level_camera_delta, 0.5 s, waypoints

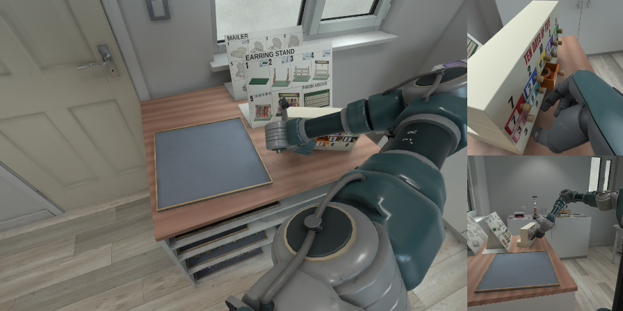R 231 527 547, 3 77 64, 100 1 -6, 13, tips 15 27 124, 15 66 125, 6 43 75, -10 40 66, -21 39 60. Base. Head -50 48. Camera 1422, 0 74 67, 100 0 0

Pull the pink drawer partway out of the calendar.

R500505511501499499499t500502500i500499500m500500500l500500500 B500500500
